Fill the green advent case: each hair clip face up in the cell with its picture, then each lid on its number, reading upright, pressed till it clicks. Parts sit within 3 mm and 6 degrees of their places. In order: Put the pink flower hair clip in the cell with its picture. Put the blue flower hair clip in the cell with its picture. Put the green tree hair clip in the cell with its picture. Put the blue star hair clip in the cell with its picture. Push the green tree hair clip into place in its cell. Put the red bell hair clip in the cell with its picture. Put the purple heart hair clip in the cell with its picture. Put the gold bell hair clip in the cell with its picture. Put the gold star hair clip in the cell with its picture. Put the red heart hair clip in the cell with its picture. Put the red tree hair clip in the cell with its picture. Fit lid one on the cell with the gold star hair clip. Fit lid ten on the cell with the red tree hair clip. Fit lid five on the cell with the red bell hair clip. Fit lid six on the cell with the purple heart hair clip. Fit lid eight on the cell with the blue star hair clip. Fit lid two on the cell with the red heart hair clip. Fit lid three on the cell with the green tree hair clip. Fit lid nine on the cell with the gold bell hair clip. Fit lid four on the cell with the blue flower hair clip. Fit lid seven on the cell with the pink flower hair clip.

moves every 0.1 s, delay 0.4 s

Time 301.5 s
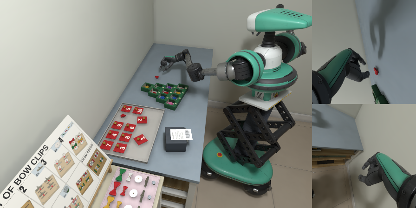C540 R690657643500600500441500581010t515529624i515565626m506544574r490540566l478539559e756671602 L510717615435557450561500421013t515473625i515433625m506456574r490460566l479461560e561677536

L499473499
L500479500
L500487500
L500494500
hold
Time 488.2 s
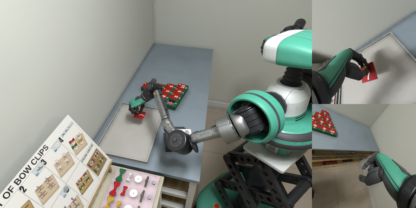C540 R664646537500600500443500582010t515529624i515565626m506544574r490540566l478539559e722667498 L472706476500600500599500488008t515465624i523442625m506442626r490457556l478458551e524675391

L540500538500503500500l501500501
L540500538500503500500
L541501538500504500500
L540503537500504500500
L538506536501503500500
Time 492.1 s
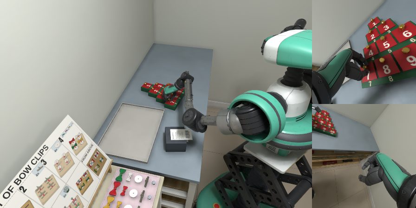C540 R664646536500600500443500582010t515529624i515565626m506544574r490540566l478539559e722667498 L519720520499600497596500472009t515465624i523441625m506441625r490458560l479460554e544679429

L499508498
L499501500499500500500
L499497500
L500495500
L500495500
hold
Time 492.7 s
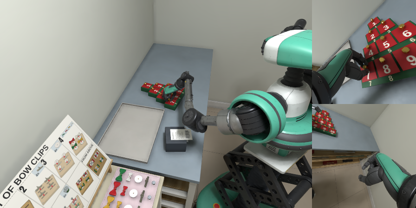C540 R664647536500600500443500582010t515529624i515565626m506544574r490540566l478539559e722667498 L519720520499600496596500472009t515465624i523440625m506441626r490458560l478460555e544679429

hold
L500498500
Li500501500m500501500
Lt500499500
Lt500501500i500499500m500499500
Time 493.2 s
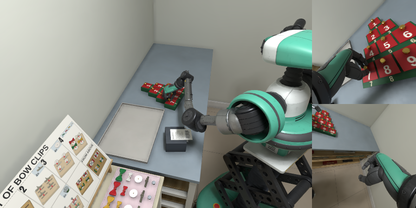C540 R664646537500600500443500582010t515529624i515565626m506544574r490540566l478539559e722667498 L519719520499600496596500472010t516466625i523440625m506442626r490458560l478460555e544679429

Lt500501500i500498500
Lt500502500i500497500m500498500
Lt500503500i500497500m500497500
Lt500506500i500495500m500493500r500500501l500500501
Lr500500502l500500502
Li500498500
Lt500501499r500500502l500500502
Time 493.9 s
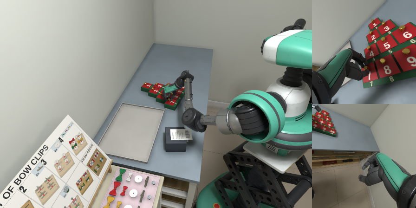C540 R664646537500600500443500582010t515529624i515565626m506544574r490540566l478539559e722667498 L519718520499600496596500472013t515468625i523439625m506440626r490458560l478460555e544678429

Lr500500502l500500502
L500498500m500500499
L500495500r500500502
L500490500l501501501
L500489499r500501501
L500492499r500501501
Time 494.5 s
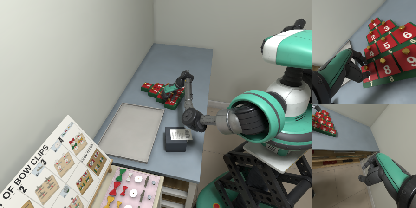C540 R664646537500600500443500582010t515529624i515565626m506544574r490540566l478539559e722667498 L519718520499600496596500472025t515473624i523434625m506434626r490458563l478460558e544678429

hold
L500499500
hold
L500499500
L500495500
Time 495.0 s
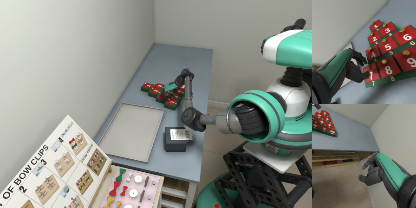C540 R664646537500600500443500582010t515529624i515565626m506544574r490540566l478539559e722667498 L519715520499600496596500472025t515473624i523434625m506434625r490459565l479461559e543678429

L500489500t500504500i500495500m500496500
L500478499t500509500i500490500m500490500e494492502
L501468498t500512500i500487500m500488500e492489503
L502457495e492487503
L505452490e492487501
L509452480
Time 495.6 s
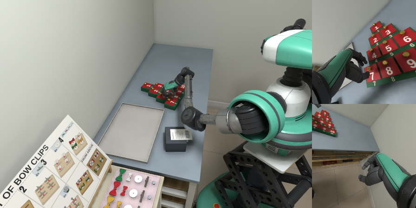C540 R664646537500600500443500582010t515529624i515565626m506544574r490540566l478539559e722667498 L519711520499600496596500472029t515475624i523432625m506431625r490459566l479461559e543677430

L513460471
L516474465e486502483
L517488463e469484473
L516498463e461469468
L514501464e467467471
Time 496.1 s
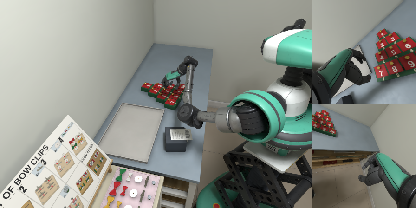C540 R664646537500600500443500582010t515529624i515565626m506544574r490540566l478539559e722667498 L522689514499600497596500472050t515486624i523420625m506421625r490459566l479461559e538671429

L512502472e479478479
L508501482e488486488
L504501491e495492494
hold
hold
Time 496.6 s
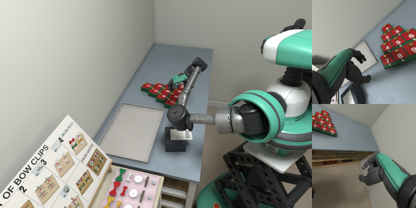C540 R664646537500600500443500582010t515529624i515565626m506544574r490540566l478539559e722667498 L530684496498600497596501472051t515486624i523420625m506421625r490459566l479461559e524663416

hold
hold
hold
hold
hold
